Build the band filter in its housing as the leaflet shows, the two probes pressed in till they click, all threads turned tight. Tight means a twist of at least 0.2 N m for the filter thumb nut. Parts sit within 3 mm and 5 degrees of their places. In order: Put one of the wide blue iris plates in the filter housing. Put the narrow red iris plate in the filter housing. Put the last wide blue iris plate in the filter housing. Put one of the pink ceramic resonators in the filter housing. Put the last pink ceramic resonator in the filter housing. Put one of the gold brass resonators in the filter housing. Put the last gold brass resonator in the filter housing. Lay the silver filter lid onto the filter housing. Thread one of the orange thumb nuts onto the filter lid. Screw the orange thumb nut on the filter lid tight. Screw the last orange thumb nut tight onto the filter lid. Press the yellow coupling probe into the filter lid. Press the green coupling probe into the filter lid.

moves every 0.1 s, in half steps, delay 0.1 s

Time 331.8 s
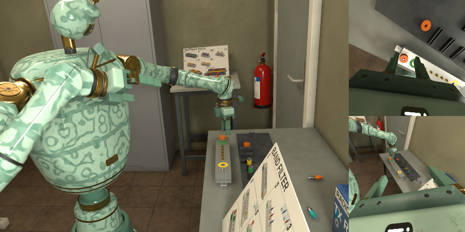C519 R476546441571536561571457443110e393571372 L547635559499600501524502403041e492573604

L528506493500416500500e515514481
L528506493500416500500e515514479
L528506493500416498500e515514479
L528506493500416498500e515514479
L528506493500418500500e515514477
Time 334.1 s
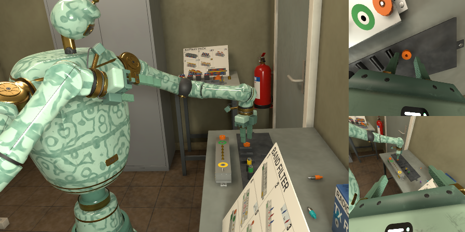C519 R476546441571536561571457443110e393571372 L568646554499600502572499570041e503583585

L502524500
L500516500
hold
hold
hold
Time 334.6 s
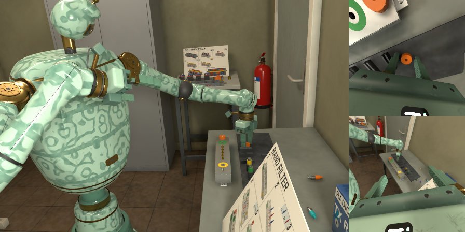C519 R476546441571536561571457443110e393571372 L568651554498600501572501570041e503586583

hold
L498498500500500500460
hold
hold
hold
L498488498500498500500
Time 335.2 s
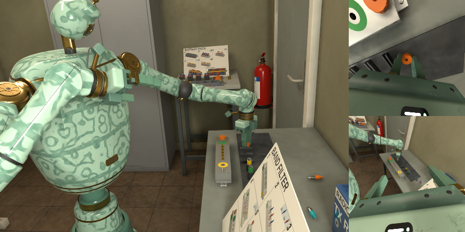C519 R476546441571536561571457443110e393571372 L567651554498600501572501570026e503585583

L494470492500496500500
L483464471500488500500
L467470442500478500500e498502500
L455478426500470502500
L452482420500468502500
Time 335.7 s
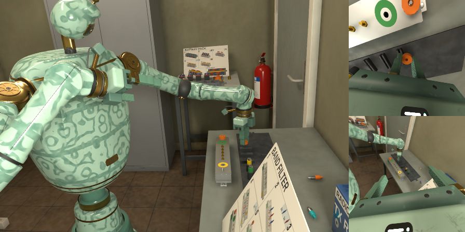C519 R476546441571536561571457443110e393571372 L563644545499600501562500578026e503584584

L452484418500468502500
L454484418498466500500
L454484420498466500500
L454484420500468502500
L454484418500468502500
